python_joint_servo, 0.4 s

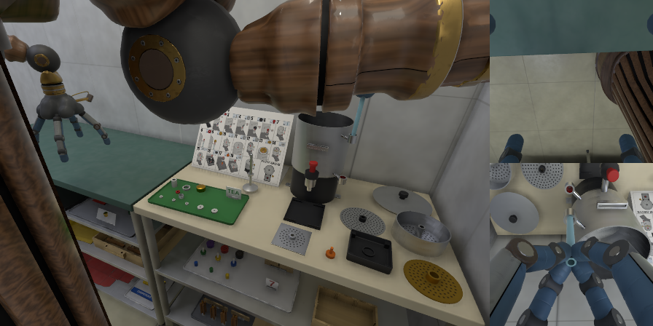R joints 82 96 -68 120 98 -95 -5, 573 -440 430, 23 1 -97, 69 70 18, 5, tips 0 -13 178, 12 0 179, 0 12 179, -12 0 178. L joints 102 108 -107 142 -93 65 -9, 354 474 189, 1 0 -100, 68 -74 0, 195, tips 0 110 179, 110 0 179, 0 -110 179, -110 0 179. Torso joints 363. Base. Camera -147 -403 548, 82 34 -46, 39 -92 2
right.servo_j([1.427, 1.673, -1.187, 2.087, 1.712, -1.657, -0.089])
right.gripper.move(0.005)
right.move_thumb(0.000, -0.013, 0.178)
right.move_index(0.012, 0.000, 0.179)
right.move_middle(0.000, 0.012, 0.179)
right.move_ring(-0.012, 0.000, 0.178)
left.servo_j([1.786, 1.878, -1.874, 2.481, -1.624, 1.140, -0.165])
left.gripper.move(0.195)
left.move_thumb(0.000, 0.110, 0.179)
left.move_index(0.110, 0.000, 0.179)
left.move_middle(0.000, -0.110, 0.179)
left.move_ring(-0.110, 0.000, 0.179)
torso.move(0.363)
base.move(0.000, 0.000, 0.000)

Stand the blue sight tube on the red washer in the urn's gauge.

right.servo_j([1.432, 1.659, -1.197, 2.100, 1.696, -1.651, -0.087])
right.gripper.move(0.000)
right.move_thumb(0.000, 0.005, 0.168)
right.move_index(-0.013, 0.001, 0.161)
right.move_middle(-0.002, -0.013, 0.163)
right.move_ring(0.012, -0.003, 0.162)
